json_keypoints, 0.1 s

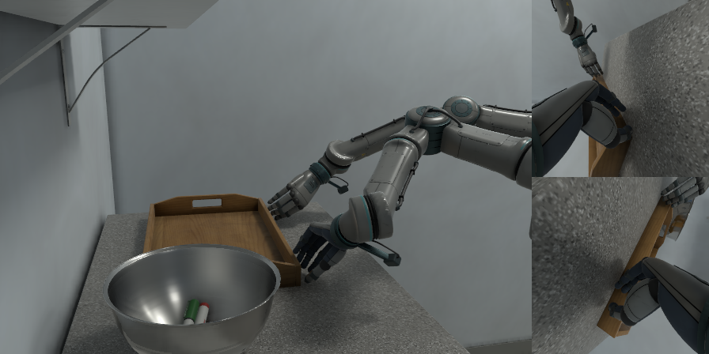R 726 151 26, 80 14 -58, -30 93 -19, 28, tips 15 26 122, 21 69 123, 4 69 123, -13 72 120, -27 71 108. L 484 422 21, 52 22 -82, -48 87 -7, 28, tips 15 -26 122, 21 -69 123, 4 -69 123, -12 -69 119, -28 -72 108. Camera 63 1227 455, 53 -81 -25, -84 -55 0
{"right": {"points": [630.3, 134.2, 96.2, 733.5, 128.2, 30.8, 719.1, 173.2, 21.5], "thumb": [14.6, 25.7, 121.6], "index": [21.3, 68.7, 123.2], "middle": [4.0, 69.2, 122.6], "ring": [-12.7, 71.8, 119.7], "little": [-27.3, 70.9, 107.9]}, "left": {"points": [421.5, 395.9, 119.5, 472.6, 443.2, 18.8, 495.8, 401.3, 22.3], "thumb": [15.0, -25.8, 121.9], "index": [21.3, -68.8, 123.0], "middle": [3.6, -68.9, 123.3], "ring": [-12.1, -69.2, 119.1], "little": [-27.8, -72.0, 107.9]}}

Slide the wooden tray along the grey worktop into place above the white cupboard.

{"right": {"points": [642.7, 138.8, 96.0, 746.0, 133.0, 30.8, 731.6, 177.7, 21.6], "thumb": [14.6, 25.8, 121.6], "index": [21.2, 68.2, 122.3], "middle": [3.9, 69.4, 122.7], "ring": [-13.6, 74.6, 120.1], "little": [-27.4, 70.8, 107.9]}, "left": {"points": [428.9, 395.4, 119.4, 479.5, 443.3, 18.8, 503.2, 401.2, 22.3], "thumb": [14.7, -25.3, 121.7], "middle": [3.6, -68.8, 123.3], "ring": [-13.1, -70.2, 120.1], "little": [-27.9, -72.2, 108.0]}}
